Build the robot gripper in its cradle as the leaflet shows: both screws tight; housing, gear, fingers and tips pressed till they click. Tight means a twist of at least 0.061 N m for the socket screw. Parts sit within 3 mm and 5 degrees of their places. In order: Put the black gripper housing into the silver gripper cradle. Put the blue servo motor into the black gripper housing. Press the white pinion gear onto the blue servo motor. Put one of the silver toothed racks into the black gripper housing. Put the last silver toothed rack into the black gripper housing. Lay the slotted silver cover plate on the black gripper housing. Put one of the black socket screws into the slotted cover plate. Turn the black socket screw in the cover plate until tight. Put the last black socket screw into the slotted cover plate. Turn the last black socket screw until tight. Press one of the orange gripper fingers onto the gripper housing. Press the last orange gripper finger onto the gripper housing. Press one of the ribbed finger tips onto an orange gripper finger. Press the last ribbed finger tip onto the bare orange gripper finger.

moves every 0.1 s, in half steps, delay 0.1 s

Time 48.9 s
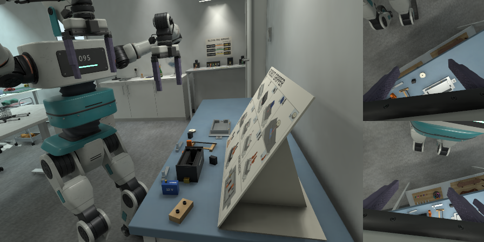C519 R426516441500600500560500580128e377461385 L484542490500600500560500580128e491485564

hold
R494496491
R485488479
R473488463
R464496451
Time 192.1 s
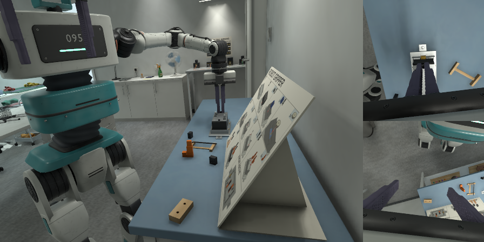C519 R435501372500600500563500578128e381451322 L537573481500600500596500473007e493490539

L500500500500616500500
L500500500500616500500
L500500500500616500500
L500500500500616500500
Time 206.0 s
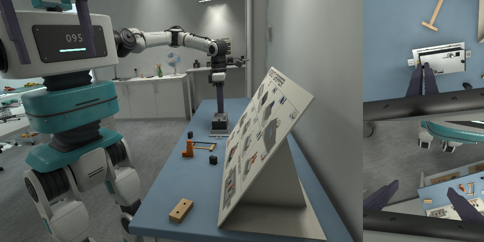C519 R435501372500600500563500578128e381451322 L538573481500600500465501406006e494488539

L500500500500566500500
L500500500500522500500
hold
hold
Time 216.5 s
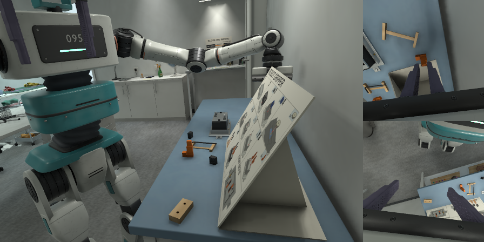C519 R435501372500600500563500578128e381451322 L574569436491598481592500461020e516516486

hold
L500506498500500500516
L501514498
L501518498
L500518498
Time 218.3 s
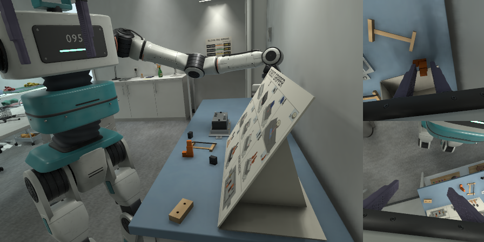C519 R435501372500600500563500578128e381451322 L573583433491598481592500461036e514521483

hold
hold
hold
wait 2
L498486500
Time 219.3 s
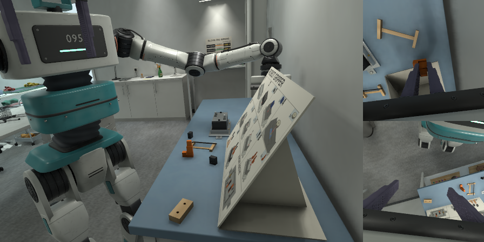C519 R435501372500600500563500578128e381451322 L572573434492598481592500462019e514519486

L456432546500492502500
L444452557500492502500e482488589
L435470565500494502500e473478603
L430484568499494504500e463478604
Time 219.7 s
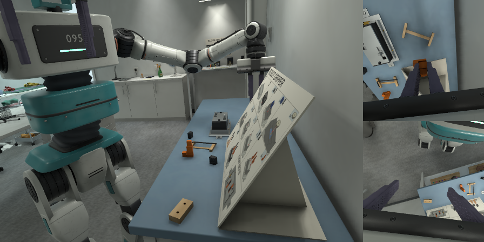C519 R435501372500600500563500578128e381451322 L560559447495598481595498468019e510516508

L431494570499492504500
L431502570499492504500
L433502570499494502500
L441504562500496502500
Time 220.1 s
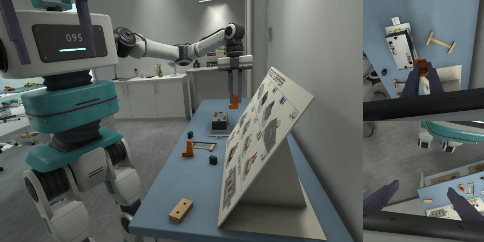C519 R435501372500600500563500578128e381450322 L547558460495598480596499473019e502510525

L450504547e458346555
L458506539499498502500e461342528
L472512529498496500500
L486518518498496500500
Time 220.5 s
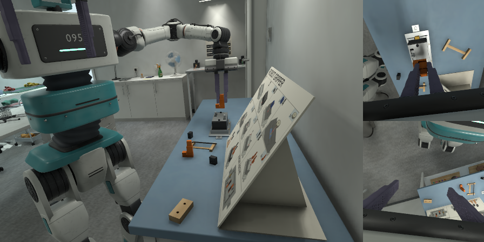C519 R435501372500600500563500578128e381450322 L536560471495598480597500475019e491476539

L494516510
hold
hold
hold
L502504500
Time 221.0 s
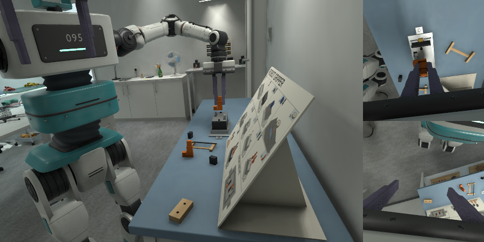C519 R435501372500600500563500578128e381450322 L535562472495598480597500476019e490475539

L502508500
L500508500502500500500
L500508500
L500508500
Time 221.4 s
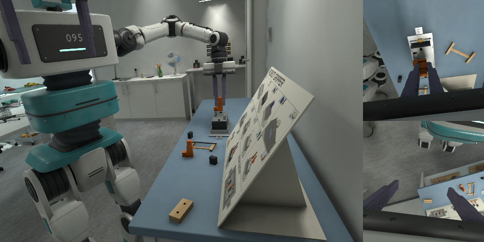C519 R435501372500600500563500578128e381450322 L536563472495598480597500476019e491476539

L500508500
L500506500
L500506500
hold
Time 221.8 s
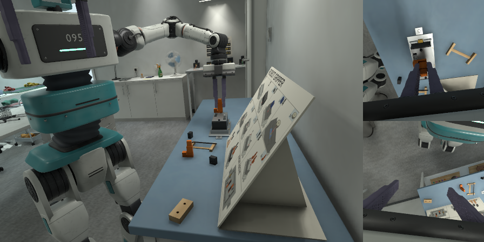C519 R435501372500600500563500578128e381450322 L536565472495598481597500476019e491477539

hold
hold
L500510500
L500520500
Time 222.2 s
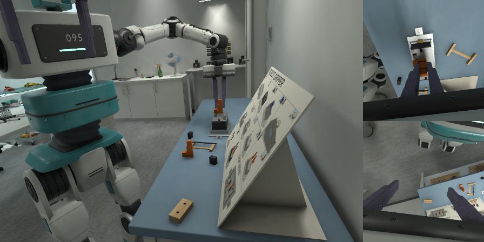C519 R435501372500600500563500578128e381450322 L536566472495598481597500476019e491477539

L500524498
L500522498
L500524498
hold
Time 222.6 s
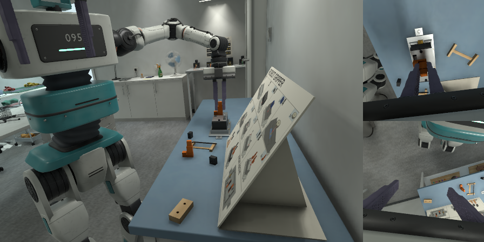C519 R434501372500600500563500578128e381450322 L536568472495598480597500476019e492480539

hold
L498512500
L498504500
L500500500
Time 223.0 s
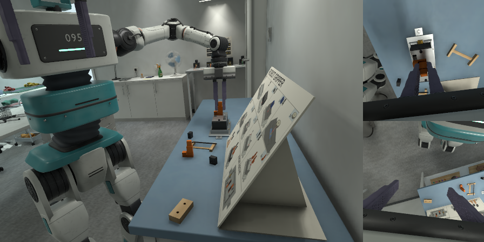C519 R435501372500600500563500578128e381451322 L536568472495598480597500476019e492479539

L500496500
hold
L500496500
hold
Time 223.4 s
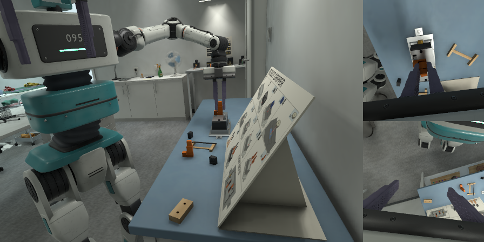C519 R435501372500600500563500578128e381450322 L536568472495598481597500476019e492478539

hold
L500498500498500500517
hold
L500498500500500500500
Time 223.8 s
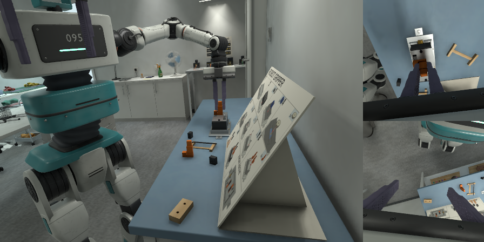C519 R435501372500600500563500578128e381450322 L536568472495598480597500476019e492478539

hold
hold
hold
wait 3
L500488500
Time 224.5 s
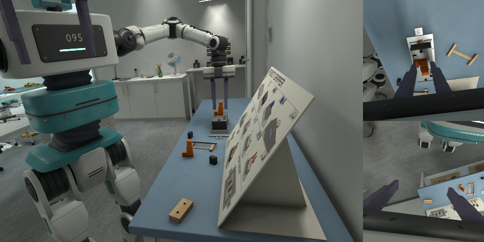C519 R435501372500600500563500578128e381450322 L536567472495598480597500476036e492478539

L500470498502500500500
L496446493504500499500
L490432486506500499500
L480446470506500501500
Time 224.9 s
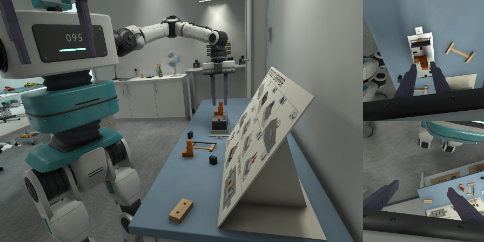C519 R435501372500600500563500578128e381450322 L535559471496598482597500476036e491475539

L470474454504500501500
L469488450504498501500
L464492443504498501500e539660464
L458494430506496499500e546636433
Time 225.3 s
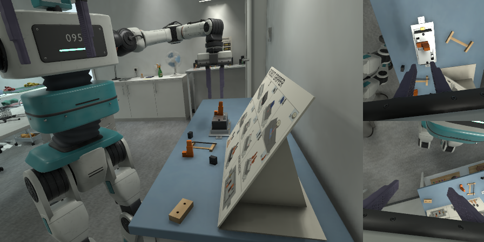C519 R435501372500600500563500578128e381450322 L529552463496599485597500476036e495490538

L452494413508498498500e554590417
L447498408506498499500e553552411
L447500408506498499500e551526405
L445504410506498501500e548508402
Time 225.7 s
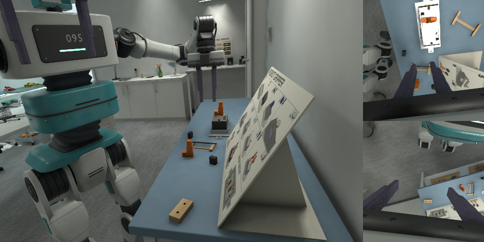C519 R435501372500600500563500578128e381450322 L517551443498600490598500479036e508513515

L445510410506498501500e543496405
L447520410506498499500e536492409
L449536418506498499500e527488415
L455554426506498499500e519488425
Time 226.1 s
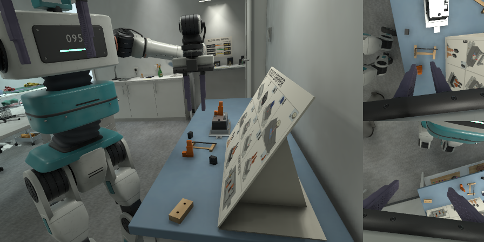C519 R435501372500600500563500578128e381450322 L507554426499600496598500480036e515512499

L466564446504498499500e507504443
L481558472502500501500e498516467
L493542489500500502500
L498520499
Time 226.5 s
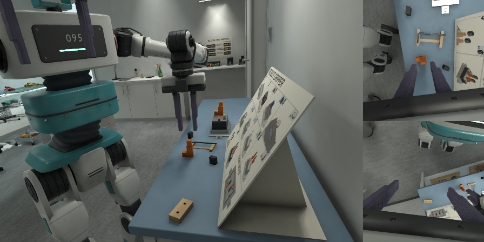C519 R435501372500600500563500578128e381451322 L499567414500600501598500481036e517513485

hold
hold
hold
L502514500
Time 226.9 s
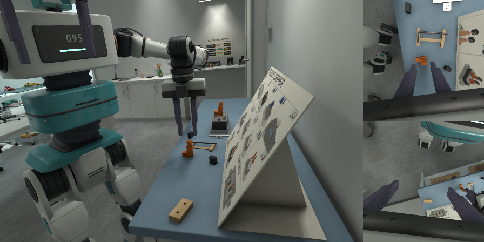C519 R435501372500600500563500578128e381451322 L499568414500600500598500481036e516513486

L502530500
L500540500
L500546500
L500548500
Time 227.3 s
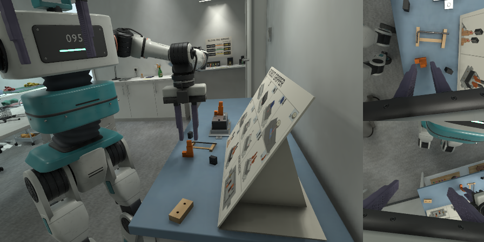C519 R435501372500600500563500578128e381451322 L499575414500600500598500481036e515516487

L500544500
L500528500
L500512500
L500504500
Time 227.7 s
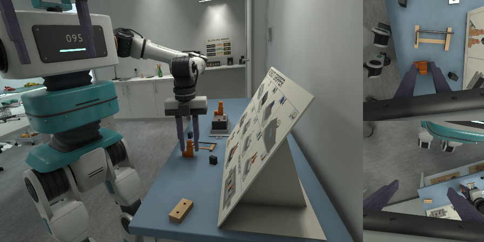C519 R435501372500600500563500578128e381451322 L499583414500600500598501481036e514519487

hold
hold
L500500500500498500464
hold
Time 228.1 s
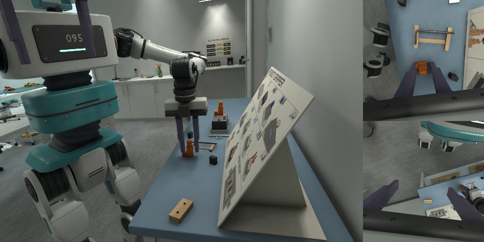C519 R435501372500600500563500578128e381451322 L499583414500600500598500482036e514519487

hold
hold
hold
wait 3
L500484500500496500500
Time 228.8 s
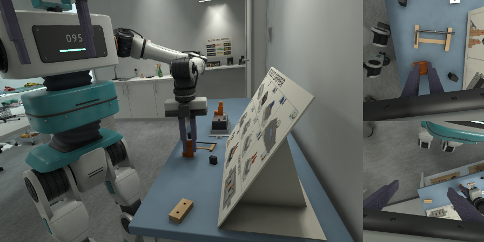C519 R435501372500600500563500578128e381451322 L499583414500600500598500482019e514519487

L500462500500488500500
L502432501500468500500
L503408505500450500500
L504400509502440500500e516452496
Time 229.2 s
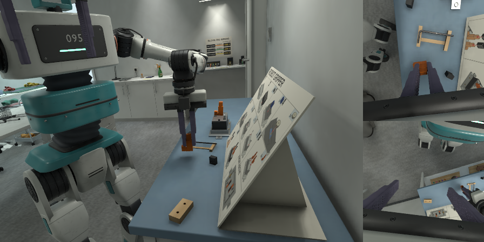C519 R435501372500600500563500578128e381451322 L500572414500600499600500500019e516515487

L507404513502434500500e519428502
L510410514502434501500e517424510
L512416518500434502500e511428518
L516424525500432502500e504428526
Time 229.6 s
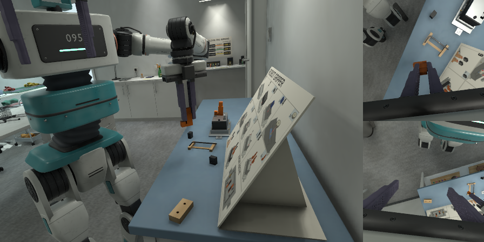C519 R435501372500600500563500578128e381451322 L501551417500600500588500547019e519499488

L520430530500434502500e501436531
L523436536500434500500e494454536
L526442541502434500500e491458541
L530452546502434500500e488464546
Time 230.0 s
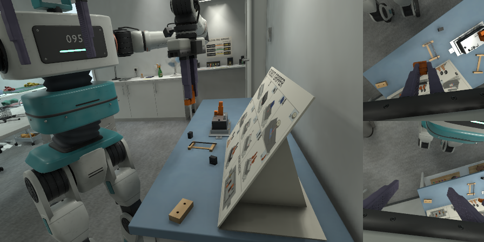C519 R435501372500600500563500578128e381451322 L505538423500600499559500581019e519490494

L535464551500434500500
L538476557500434500500
L539486560500434502500
L542496562500434500500
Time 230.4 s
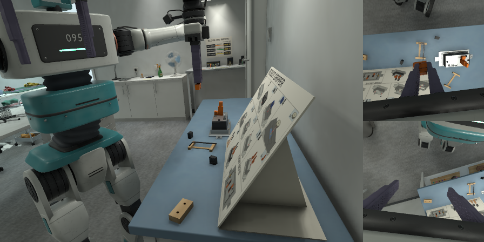C519 R435501372500600500563500578128e381450322 L513529434500600500512500599019e516485506

L542504564502434500500
L542514564502434500500
L542524562500434500500
L539538559500434500500
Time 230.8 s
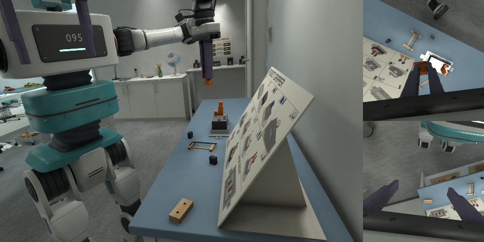C519 R435501372500600500563500578128e381450322 L522530448500600500461500592019e510486518

L536550557502436500500
L530566548501436498500
L523582538500434498500
L516592525500438500500
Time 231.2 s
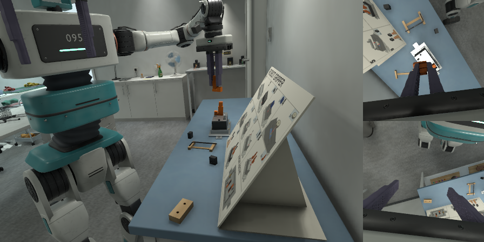C519 R435501372500600500563500578128e381450322 L531544461500600500418500557019e502490530

L512594516500444500500
L506574507500464498500
L500544502500484498500
L500518500
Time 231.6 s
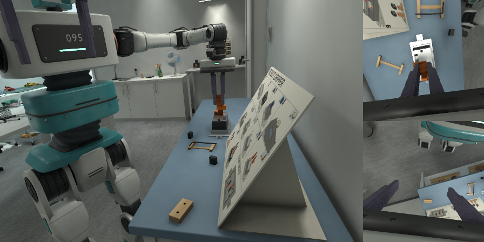C519 R435501372500600500563500578128e381450322 L533560464500600500403500526019e501492531

L500506500
L500500500
hold
hold
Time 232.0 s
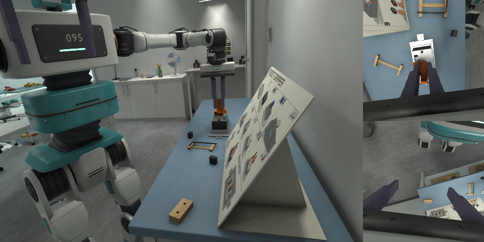C519 R435501372500600500563500578128e381450322 L533563464500600500403500524019e501492531

hold
L500504500
L500508500
L500508500
L502508500
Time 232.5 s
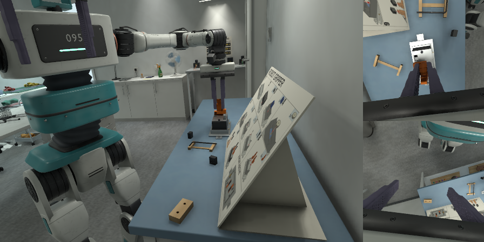C519 R435501372500600500563500578128e381450322 L533564464500600500403500524019e501493531

L500508500
L500506500
L500506500
L500506500
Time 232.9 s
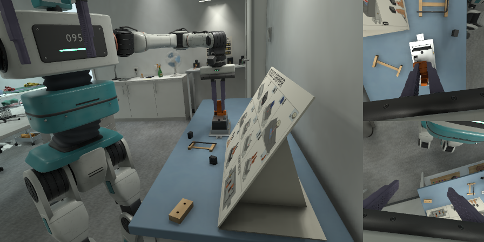C519 R435501372500600500563500578128e381450322 L533565464500600500403500524019e501493531

hold
L500506500
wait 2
L498506500
hold
